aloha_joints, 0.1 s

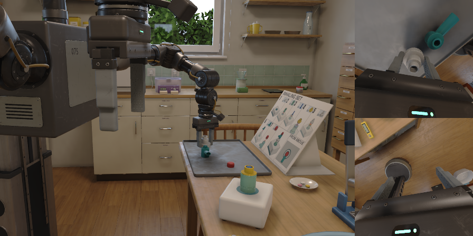R joints -12 136 22 122 -65 38 146, 389 -417 360, 0 0 -100, 0 -100 0, 110. L joints 96 65 -120 102 -66 -2 75, 441 488 44, 0 0 -100, -77 -64 0, 51. Torso joints 735. Base. Camera 525 -812 442, -16 96 -21, 99 16 1
[1.683, 1.140, -2.088, 1.785, -1.151, -0.040, 1.315, 0.46, -0.218, 2.376, 0.378, 2.134, -1.129, 0.671, 2.541, 1.00, 0.735, 0.000, 0.000, 0.000]

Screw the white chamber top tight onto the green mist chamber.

[1.766, 1.147, -2.048, 1.835, -1.260, 0.001, 1.368, 0.37, -0.218, 2.376, 0.377, 2.133, -1.129, 0.671, 2.540, 1.00, 0.735, 0.000, 0.000, -0.001]
